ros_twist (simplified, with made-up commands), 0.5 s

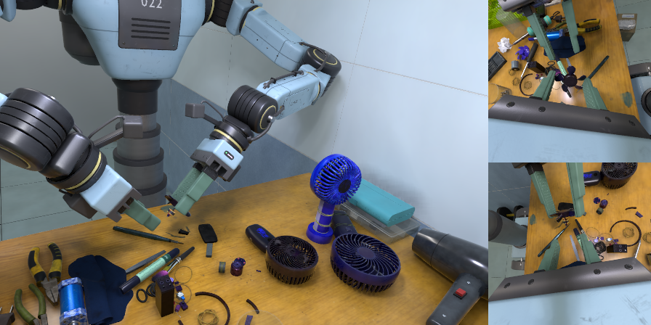R 456 -135 98, -11 63 -77, 98 17 1, 40. L 445 -68 98, 12 -70 -71, -91 20 -35, 53. Camera 885 -271 405, -73 54 -42, 55 83 12

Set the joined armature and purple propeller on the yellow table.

right_twist: {linear: {x: 0.019, y: -0.115, z: 0.049}, angular: {x: -0.58, y: -0.09, z: 0.00}}
right_gripper: {position: 0.040}
left_twist: {linear: {x: -0.007, y: 0.033, z: -0.043}, angular: {x: -0.01, y: 0.38, z: 0.21}}
left_gripper: {position: 0.043}
